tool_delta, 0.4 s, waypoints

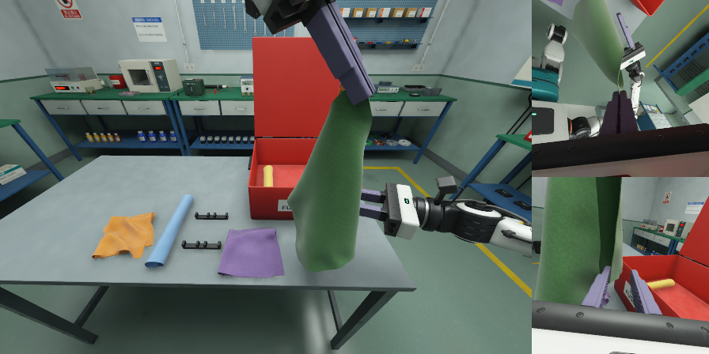R 165 305 337, -89 14 44, 45 0 90, 39. L 131 48 268, 60 76 -25, 64 -26 72, 2. Base. Head 0 36. Camera 1318, 0 59 81, 100 0 0

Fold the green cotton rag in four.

R497497499500500500483 L500500500500500500498 B500500500 E500501
